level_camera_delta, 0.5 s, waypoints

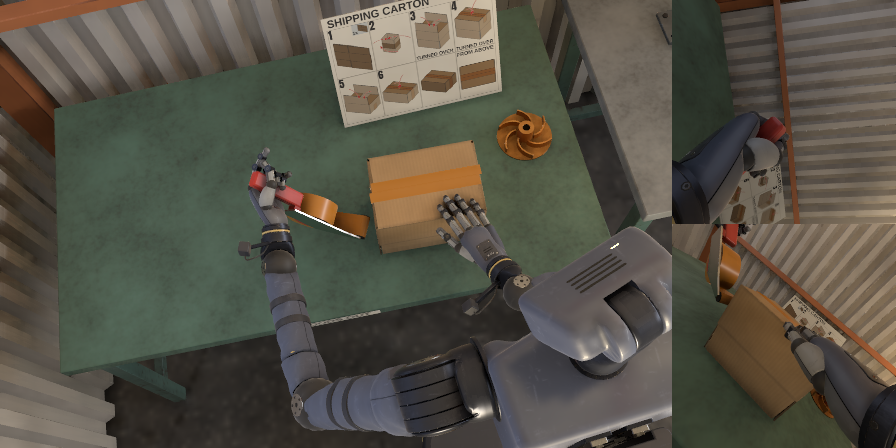R 94 1547 571, -23 87 42, -42 -49 77, 30, tips 56 104 74, 27 143 97, 4 153 102, -18 145 98, -40 122 85. L -288 1341 693, 46 -47 76, 74 -28 -62, 0, tips 22 -74 101, 22 -80 128, 6 -33 76, -9 -27 71, -22 -34 100. Base. Camera 1674, -11 92 37, 99 12 0

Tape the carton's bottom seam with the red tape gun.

R503511499495500497485t499500500i500492508m501495505r500496505l500499502 L505497502499500499500t501483482i500516499m500500498r500501495l501505496 B500500500
